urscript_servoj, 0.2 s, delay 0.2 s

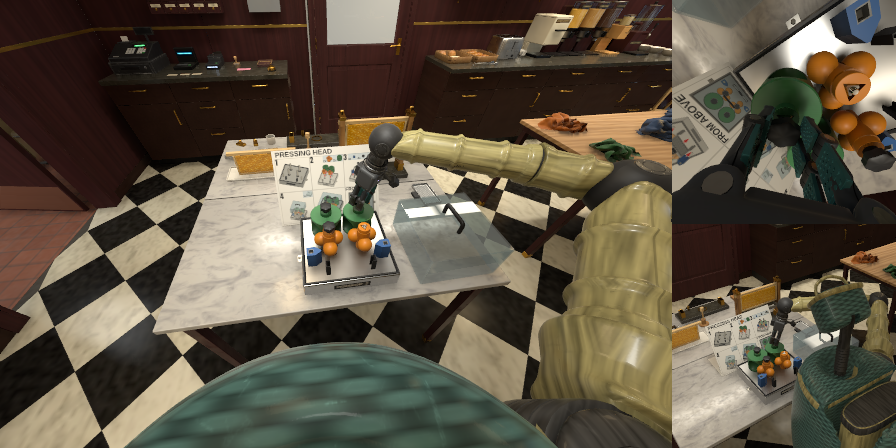R joints 95 51 87 116 89 76 -161, 701 -146 200, 16 18 -97, -72 69 1, 35. Torso joints 630. Base. Camera 130 -9 699, 68 -7 -73, -10 -100 0
servoj([1.6516, 0.8956, 1.5267, 2.0217, 1.5528, 1.3285, -2.8170])
rq_move(175)
set_torso([0.630])
set_base([0.000, 0.000, 0.0000])

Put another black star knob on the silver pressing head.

servoj([1.6456, 0.8940, 1.5150, 2.0227, 1.5352, 1.3194, -2.7884])
rq_move(255)
set_base([0.000, 0.000, -0.0001])
